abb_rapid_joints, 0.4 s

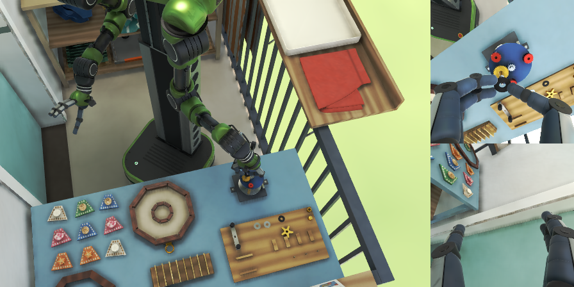R joints -10 -45 138 7 -49 12, 391 -169 226, 99 7 -15, 16 -26 95, 126, tips 0 -75 146, 12 74 147, -12 74 147. L joints 67 -13 128 -22 -78 -150, 177 556 157, -1 5 -100, -16 99 5, 15, tips 0 16 130, 12 -16 131, -12 -16 131. Torso joints 756. Base. Camera 811 724 1674, -40 -20 -89, -51 86 3
T_ROB_R: MoveAbsJ [-10.4,-45.3,137.7,7.2,-49.2,12.0], vmax, fine, tool0;
T_ROB_R: g_MoveTo 126.1;
T_ROB_R: Set_thumb [0.0,-74.9,145.6];
T_ROB_R: Set_index [11.5,73.7,146.7];
T_ROB_R: Set_middle [-11.5,73.7,146.7];
T_ROB_L: MoveAbsJ [66.5,-13.1,128.1,-22.1,-78.1,-150.2], vmax, fine, tool0;
T_ROB_L: g_MoveTo 14.9;
T_ROB_L: Set_thumb [0.0,16.2,129.7];
T_ROB_L: Set_index [11.5,-15.6,130.9];
T_ROB_L: Set_middle [-11.5,-15.9,130.9];
Set_torso [755.6];
Set_base [0.0,0.0,0.0];

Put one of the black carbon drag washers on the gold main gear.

T_ROB_R: Set_thumb [0.0,-74.8,145.6];
T_ROB_R: Set_index [11.5,73.6,146.8];
T_ROB_R: Set_middle [-11.5,73.6,146.8];
T_ROB_L: MoveAbsJ [66.1,-14.0,126.6,-22.9,-76.1,-149.2], vmax, fine, tool0;
T_ROB_L: g_MoveTo 0.0;
T_ROB_L: Set_thumb [0.0,11.1,127.1];
T_ROB_L: Set_index [11.5,-12.5,129.4];
T_ROB_L: Set_middle [-11.5,-12.8,129.4];
